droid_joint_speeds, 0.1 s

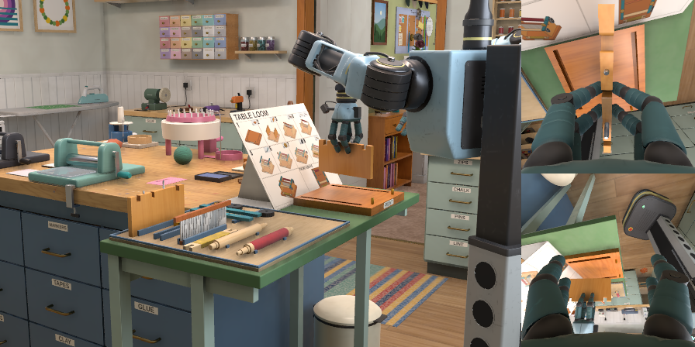R joints -59 135 43 74 -33 77 -9, 522 -262 189, -14 46 -88, -95 -30 0, 112, tips 19 -66 131, 19 66 131, -19 66 131, -19 -66 131. L joints 106 9 -111 72 -68 79 -16, 522 18 156, -2 1 -100, 30 -96 -1, 4, tips 19 9 129, 19 -11 130, -19 -11 130, -19 10 130. Torso joints 736. Base. Camera -1029 1111 435, 87 -46 -18, -46 -89 0

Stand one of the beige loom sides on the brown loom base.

[0.00, 0.00, 0.00, 0.01, 0.00, 0.00, 0.01, 0.00, 0.000, 0.000, 0.000, 0.000, 0.000, 0.000, 0.000, 0.000, 0.000, 0.000, 0.000, 0.000, -0.28, -0.71, -0.01, -1.01, 0.04, 0.10, 0.17, 1.00, 0.000, 0.000, 0.000, 0.000, 0.000, 0.000, 0.000, 0.000, 0.000, 0.000, 0.000, 0.000, 0.000, 0.000, 0.000, 0.00]
